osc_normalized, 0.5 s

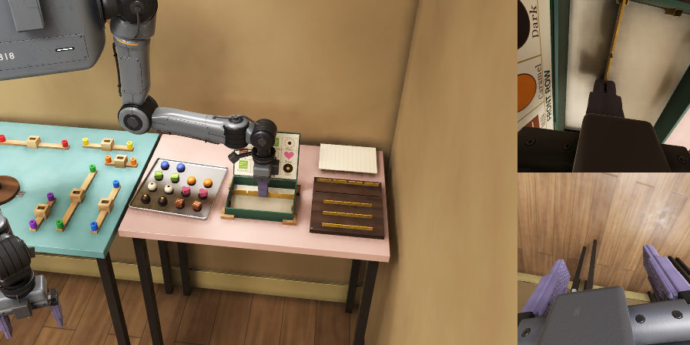R 575 -96 122, 0 0 -100, 0 -100 0, 94. L 184 539 26, 0 0 -100, 91 -41 0, 2. Base. Camera 1431 151 1131, -75 23 -62, 29 96 0

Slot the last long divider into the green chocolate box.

[0.000, 0.000, 0.000, 0.000, 0.000, 0.000, -1.00, 0.003, 0.006, 0.093, 0.000, 0.000, 0.000, 0.69, 0.000, 0.000, 0.000]
